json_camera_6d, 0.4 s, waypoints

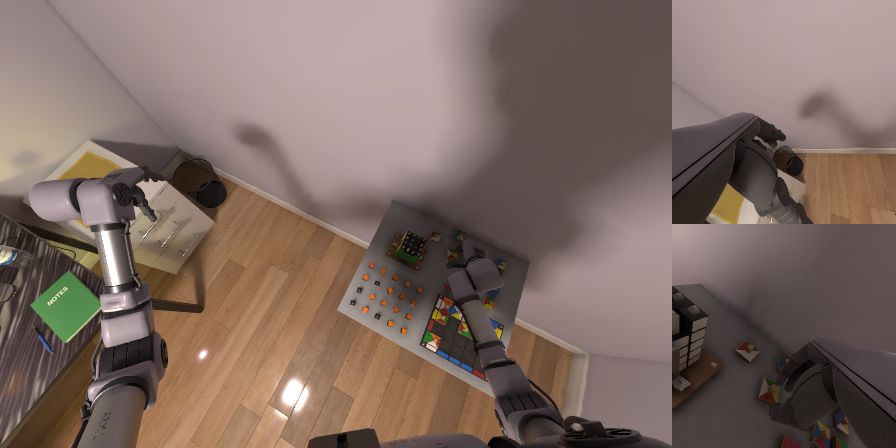R 429 114 909, 0 36 93, 40 -86 33, 23, tips 16 28 124, 22 66 125, 5 66 125, -11 40 66, -27 38 59. L -481 -71 680, 0 36 93, 14 92 -36, 96, tips 15 12 123, 26 -105 124, 5 -106 125, -16 -106 122, -40 -102 103. Base. Camera 946, 0 -36 -93
{"right": {"position": [0.429, 0.114, 0.909], "rotation": [-0.916, -0.375, 0.141, 0.400, -0.856, 0.327], "gripper": 0.023, "thumb": [0.016, 0.028, 0.124], "index": [0.022, 0.066, 0.125], "middle": [0.005, 0.066, 0.125], "ring": [-0.011, 0.040, 0.066], "little": [-0.027, 0.038, 0.059]}, "left": {"position": [-0.481, -0.071, 0.680], "rotation": [0.990, -0.130, 0.051, 0.140, 0.923, -0.358], "gripper": 0.096, "thumb": [0.015, 0.012, 0.123], "index": [0.026, -0.105, 0.124], "middle": [0.005, -0.106, 0.125], "ring": [-0.016, -0.106, 0.122], "little": [-0.040, -0.102, 0.103]}, "base": [0.000, 0.000, 0.000]}

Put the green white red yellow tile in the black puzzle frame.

{"right": {"position": [0.435, 0.101, 0.930], "rotation": [-0.952, -0.284, 0.115, 0.307, -0.887, 0.346], "gripper": 0.023, "thumb": [0.015, 0.028, 0.124], "index": [0.022, 0.066, 0.125], "middle": [0.005, 0.065, 0.125], "ring": [-0.011, 0.040, 0.066], "little": [-0.027, 0.038, 0.059]}, "left": {"position": [-0.481, -0.071, 0.681], "rotation": [0.990, -0.130, 0.051, 0.140, 0.923, -0.359], "gripper": 0.096, "thumb": [0.015, 0.012, 0.123], "index": [0.026, -0.105, 0.124], "middle": [0.005, -0.106, 0.125], "ring": [-0.016, -0.106, 0.122], "little": [-0.040, -0.102, 0.103]}, "base": [0.000, 0.000, 0.000]}
